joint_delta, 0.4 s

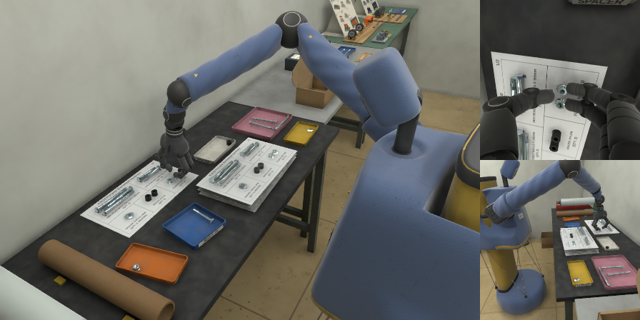R joints 120 10 -122 93 -59 21 -21, 835 57 27, 14 4 -99, -96 -23 -14, 17, tips 0 -20 158, 15 19 160, -15 19 161. Torso joints 457. Base. Camera -156 815 881, 55 -63 -55, -77 -64 -2

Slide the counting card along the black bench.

R502501510473462515616499t500500500i500500500m500500500 B500500500
